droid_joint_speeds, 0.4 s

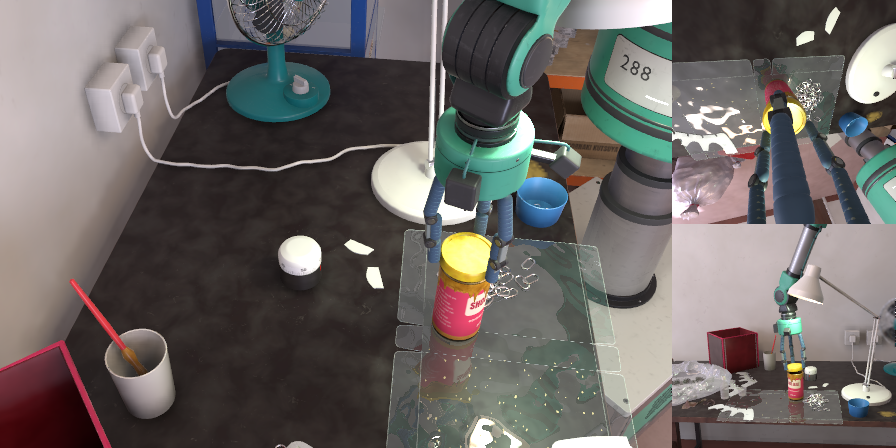R joints -8 22 33 96 -2 35 14, 634 80 152, -10 -3 -99, -8 -100 4, 70. Torso joints 148. Camera 1130 454 756, -44 -58 -68, -79 61 0

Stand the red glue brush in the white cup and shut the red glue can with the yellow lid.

[0.00, 0.01, 0.01, 0.00, 0.00, -0.02, 0.01, 0.53, 0.000]
